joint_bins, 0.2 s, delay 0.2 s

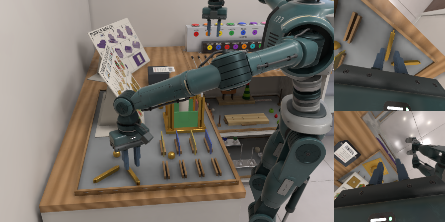R joints 122 71 -108 115 -75 97 -46, 382 -326 285, 0 0 -100, -100 1 0, 32. L joints 93 55 -122 63 -74 65 -42, 519 470 65, 0 0 -100, 72 69 0, 24. Torso joints 488. Base. Camera 206 1215 665, 23 -86 -46, -97 -25 -1

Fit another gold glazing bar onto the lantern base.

128 128 128 128 128 128 128 74 121 126 129 124 129 123 126 55 128 128 128 128
